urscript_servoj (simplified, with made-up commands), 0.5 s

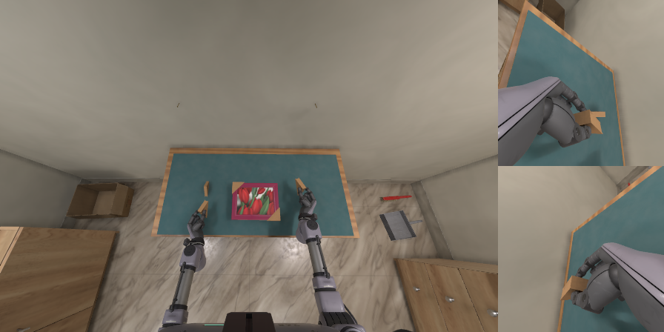R joints -17 4 88 97 13 24, 446 -278 117, 94 34 -5, 27 -83 -48, 9, tips 14 28 123, 22 61 125, 5 44 63, -12 42 56, -28 40 51. L joints -30 1 94 94 11 29, 336 242 84, 93 -35 -11, -22 -77 59, 10, tips 14 -27 124, 22 -60 125, 5 -45 62, -12 -42 56, -28 -40 51. Torso joints 627. Base. Head 0 67. Camera 218 0 956, 39 0 -92, 0 -100 0
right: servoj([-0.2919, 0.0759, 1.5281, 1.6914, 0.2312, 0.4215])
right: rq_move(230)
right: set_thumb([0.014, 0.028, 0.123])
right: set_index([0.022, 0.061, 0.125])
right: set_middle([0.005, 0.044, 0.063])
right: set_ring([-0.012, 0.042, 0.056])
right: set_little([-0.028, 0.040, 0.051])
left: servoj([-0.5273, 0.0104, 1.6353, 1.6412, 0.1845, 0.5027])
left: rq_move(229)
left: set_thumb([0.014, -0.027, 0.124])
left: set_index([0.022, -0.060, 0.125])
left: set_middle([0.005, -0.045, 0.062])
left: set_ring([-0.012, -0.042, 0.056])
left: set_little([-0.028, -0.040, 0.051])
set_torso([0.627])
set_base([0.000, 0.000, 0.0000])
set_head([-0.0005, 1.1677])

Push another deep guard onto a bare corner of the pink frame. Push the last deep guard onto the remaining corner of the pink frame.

right: servoj([-0.3016, 0.0895, 1.5220, 1.3722, 0.0417, 0.8689])
right: rq_move(255)
right: set_thumb([0.017, 0.040, 0.120])
right: set_index([0.021, 0.048, 0.121])
right: set_ring([-0.012, 0.043, 0.056])
right: set_little([-0.027, 0.040, 0.051])
left: servoj([-0.5230, 0.0311, 1.6196, 1.3417, 0.0369, 0.9854])
left: rq_move(255)
left: set_thumb([0.017, -0.040, 0.121])
left: set_index([0.021, -0.047, 0.120])
